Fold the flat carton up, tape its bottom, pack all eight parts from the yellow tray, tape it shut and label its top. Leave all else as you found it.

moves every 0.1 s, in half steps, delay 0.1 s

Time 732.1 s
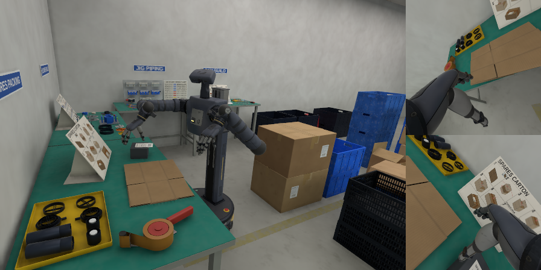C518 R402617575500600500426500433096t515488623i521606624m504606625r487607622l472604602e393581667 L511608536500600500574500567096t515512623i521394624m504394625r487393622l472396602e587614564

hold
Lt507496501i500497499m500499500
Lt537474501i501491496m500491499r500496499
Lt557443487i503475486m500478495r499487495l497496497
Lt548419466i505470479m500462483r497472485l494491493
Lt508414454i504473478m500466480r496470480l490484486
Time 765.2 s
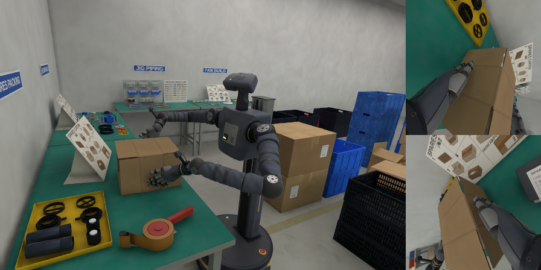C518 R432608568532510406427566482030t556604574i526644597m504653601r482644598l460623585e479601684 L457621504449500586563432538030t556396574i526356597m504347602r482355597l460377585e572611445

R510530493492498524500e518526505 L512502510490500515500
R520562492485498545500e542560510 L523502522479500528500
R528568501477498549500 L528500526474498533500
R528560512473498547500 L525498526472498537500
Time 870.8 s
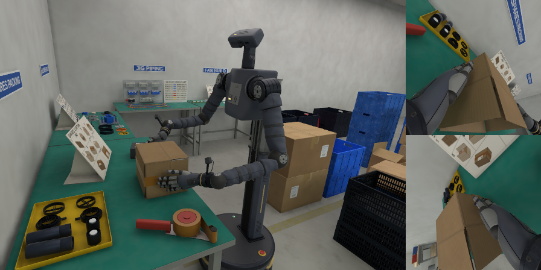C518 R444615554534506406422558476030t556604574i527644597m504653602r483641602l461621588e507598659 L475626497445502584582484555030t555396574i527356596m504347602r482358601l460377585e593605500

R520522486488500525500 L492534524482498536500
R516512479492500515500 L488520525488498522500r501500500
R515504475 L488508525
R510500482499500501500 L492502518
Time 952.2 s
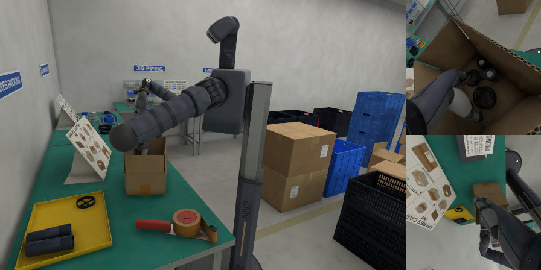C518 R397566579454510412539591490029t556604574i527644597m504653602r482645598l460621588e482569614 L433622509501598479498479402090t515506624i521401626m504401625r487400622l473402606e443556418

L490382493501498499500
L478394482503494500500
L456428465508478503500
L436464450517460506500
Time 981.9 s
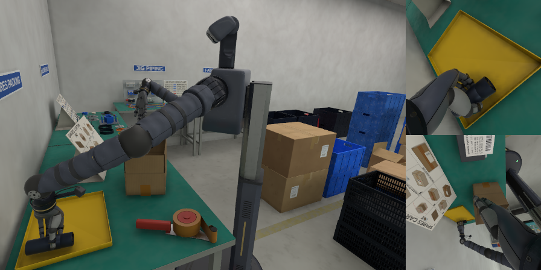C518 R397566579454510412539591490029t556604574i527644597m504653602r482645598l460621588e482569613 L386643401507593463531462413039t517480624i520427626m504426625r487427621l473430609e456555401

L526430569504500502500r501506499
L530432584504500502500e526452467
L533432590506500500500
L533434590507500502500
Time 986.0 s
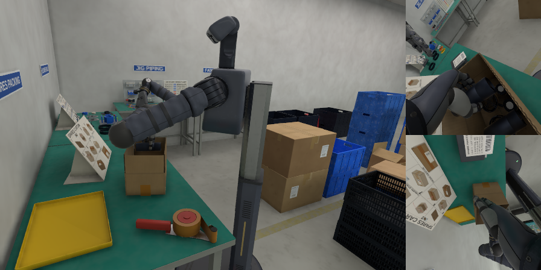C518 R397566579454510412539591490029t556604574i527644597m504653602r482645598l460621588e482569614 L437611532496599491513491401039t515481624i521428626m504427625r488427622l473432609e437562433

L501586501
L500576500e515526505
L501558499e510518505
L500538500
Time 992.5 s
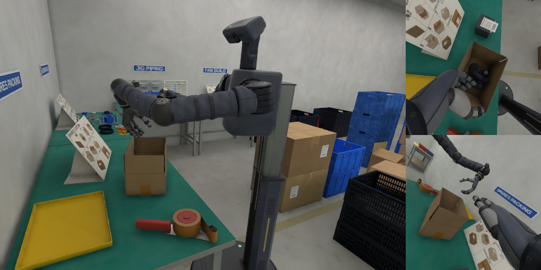C518 R429581594490586451483450415029t556604574i527644597m504653602r482645598l460621588e510571625 L438577503572569503562437454057t515489625i521418626m504417625r487417621l473415609e471541438

B471498570
B473498565
B476499557
B480499549
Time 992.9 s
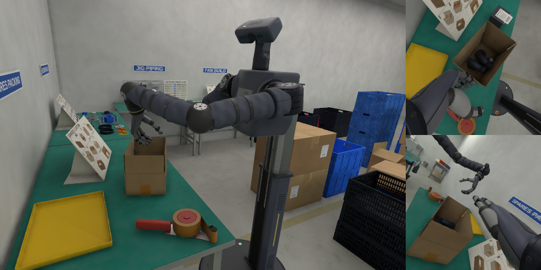C518 R426581567501586450502450414029t556604574i527644597m504653602r482645598l460621588e498571614 L454576480570569519571437468057t515489625i521418626m504417625r487417621l473415609e501541422

L497500503 B483499540
R497502503 L497500503 B488499530
B493500518
R499500501500502500500
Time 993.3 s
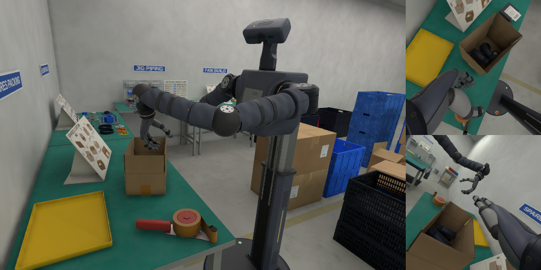C518 R427581553507586450511450414029t556604574i527644597m504653602r482645598l460621588e493571606 L464576469567569526574437476057t515489625i521418626m504417625r487417621l473415609e520541417

R498500504 L496502501
hold
R500502500
hold
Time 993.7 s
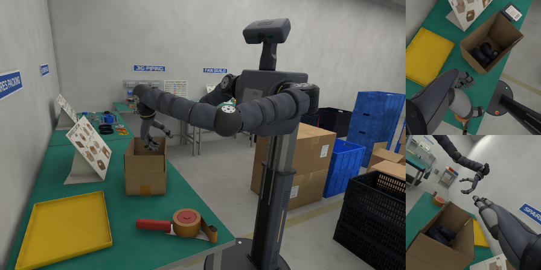C518 R427581553506586450511450414029t556604574i527644597m504653602r482645598l460621588e493571606 L464577469568569526574437476057t515489625i521418626m504417625r487417621l473415609e521541417

hold
hold
hold
Li500499500
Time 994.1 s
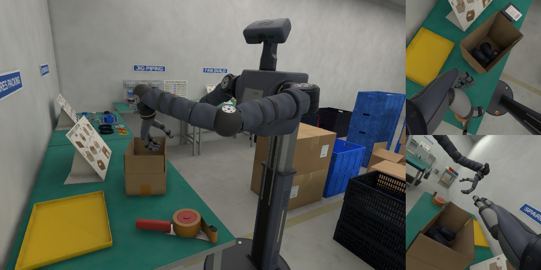C518 R427581552506586450511450414029t556604574i527644597m504653602r482645598l460621588e493571606 L464576469567569526574437476057t515489625i521418626m504417625r487417621l473415609e521541416

Lt516493501i500490499m500496501r500499500
Lt543470493i502471494m500480501r500488501l498496499
Lt553447477i504453482m500453494r498467496l495486495
Lt534432460i505454475m500447485r497458489l491476489
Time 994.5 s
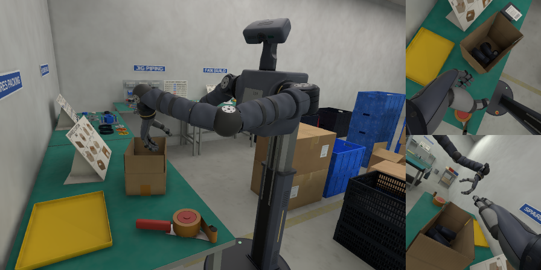C518 R427581552506586450511450414029t556604574i527644597m504653602r482645598l460621588e492571606 L464577469568569526574437476058t548472623i522396622m504403627r487408622l472412608e521541416

Lt499435456m501460481r496456478l490472482
Lt484458470i502488489l493480485
Lt489483487i501496495m500490491r498487489l497489490
Lt492495498i500498497m500493494r499495494l499494494
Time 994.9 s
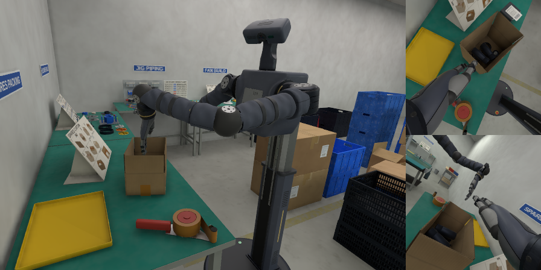C518 R427581552506586450511450414029t556604574i527644597m504653602r482645598l460621588e493571606 L464577469568569526574437476029t561399575i527358599m505353608r483358601l461382590e521541416

Lt495498500m500495495r500498497l499497496
Rt513492503i499498502m500499501 Lt496499501
Rt529464517i497495505m500497502r501498502l500503496
Rt522430533i496493507m500487506r503497502l503503497
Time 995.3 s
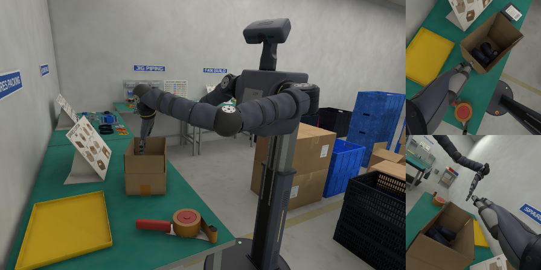C518 R427581552506586450511450414033t564599576i526643598m504652603r482644598l460621588e493571606 L464577469568569526574437476030t556396575i527357597m504347602r483356598l460378586e521541416

Rt487405538i496491507m500482505r504490505l506504496 Lt500499500
Rt443401519m500483502r504491504l507503496
Rt438430500i498496502l506502498
Rt461465491i499497501r501496501 Lt501500500
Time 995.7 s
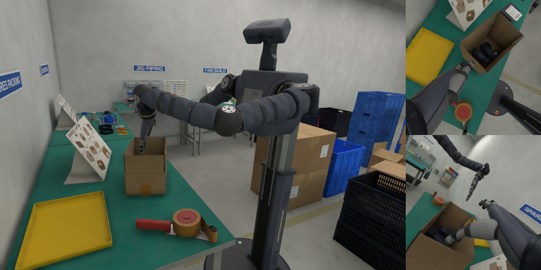C518 R427581552506586450511450414096t544488618i522633606m504632609r487634603l467624585e493571606 L464577469568569526574437476029t556396575i527357597m504347602r483356598l460378585e521541416

Rt484486492 Lt500500499
Rt494494494l501501499 Lt501500500
R506502495503500500500t496501500i500495505m500496504r500496504l501497503 L501502501t497499500
R532518464520500503500t498510508i500488510m500488510r500488510l503490511 L500516506t494498500
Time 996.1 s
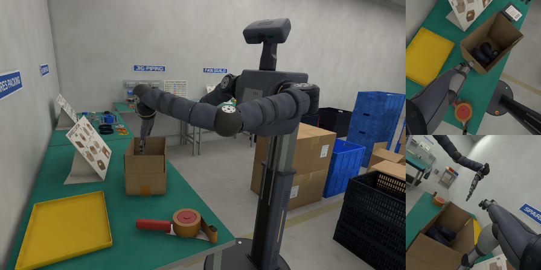C518 R427582552506587450511450414096t516465608i521630607m504630608r487631604l469625583e493571606 L464577469568569526574437476030t557397574i527357597m504347602r483356598l460378585e521541416

R559534431538500505500t499512509i500487510m500488510r500488510 L500534511t495498500
R572538416549500506500t500510507i500486510m500487509r500487509l502492508 L500540514t498499500
R573540414551500507500t500506503i500487508m500487508r500488508l500489509 L500540514t499500500
R567550423544500506500t500504502i500492505m500489506r500489506l500489508 L500540514t501500500
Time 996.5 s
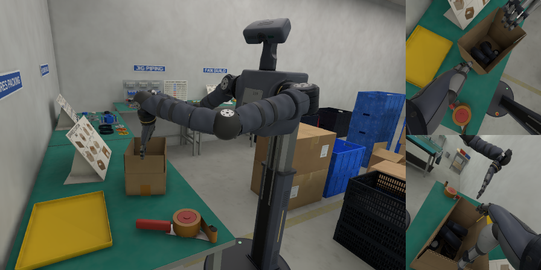C518 R440589539503598479513479403096t515477618i521614620m504615621r487616616l472614595e496572609 L464584472568569526574437476028t553395574i527357597m504347602r483356598l460378585e521544418

R556558439532500505500t500503502i500493503m500494503r500495503l500496503 L500540514t503501500
R539564463518500502500t500505503m500497501r500497501l500497502 L498540516
R530564488506500500500t500506503i500499500m499500500 L498540516
R535542502t500508502i500495502m500497501 L500540517t501501500
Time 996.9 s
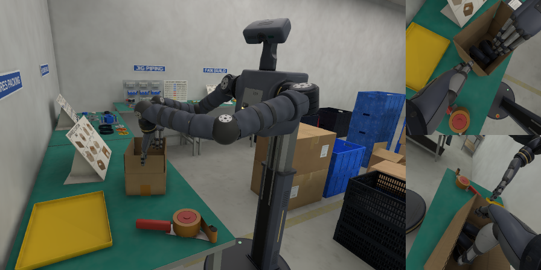C518 R451603528501600500513500401096t515483621i521606624m504606625r487608621l472606601e496573607 L464593475568569526574437476029t556396574i527357597m504347602r483356598l460378585e521548421

R541514505t500501500i501500500m500499500 L500536517
R528500504t500503501i500501500 L499522520t500500501
Rt500512503i500496501m500497500 L498506524
L496500528e488492517
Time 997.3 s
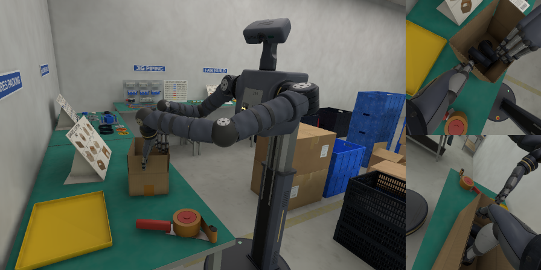C518 R457606529500600500513500401096t515488623i521604625m504605625r487607621l472604602e501574610 L463599479568569526574437476030t556397575i527357597m504347602r483356598l460378585e521552424

R496498498t501509503 L496500528e490486512
R477490497t500501501m500501500 L498498518t500500499
R460478496t500491498i500504499r500498501l500499501 Li502500500
R463456499t500490497i500505498m500504499r500500501l501500500
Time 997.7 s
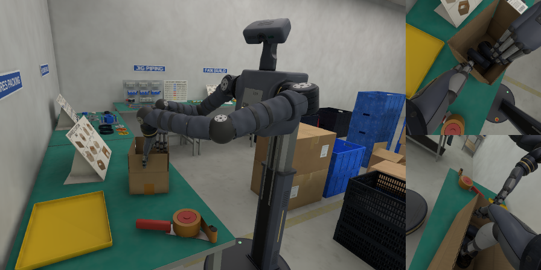C518 R454605529500600500513500401089t515498626i521600626m504603626r487607621l472604602e500574609 L463599484568569526574437477029t555396574i525357597m504347602r483356598l460378585e519550427

R477452502m500503500l500501500
R490474504m500502500
R500494503 Li502499500
hold
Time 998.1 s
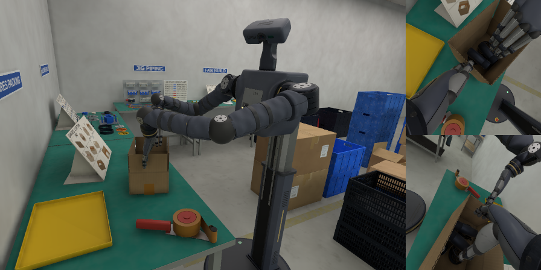C518 R449598529500600500513500401096t515488623i521605624m504606625r487607622l472603603e494572607 L463599484567569527574437477030t556396574i526357597m504347602r483356598l460378585e519550427

hold
R471480542485498495500 Li502499499
R441464583468496492500 Li501500499
R429470603455496493500 Li501500500
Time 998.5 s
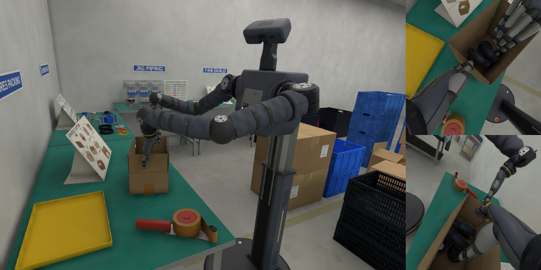C518 R445594535503600492514491401096t515488623i521605624m504606625r487607622l472603603e495571609 L463599483567569527574437477030t556396574i528356597m504347602r483356598l460378585e519550427

R429486600449496493500 Li500499499
R440512576451498494500 Li501500500
R456536547460500496500
R480548505479500498500
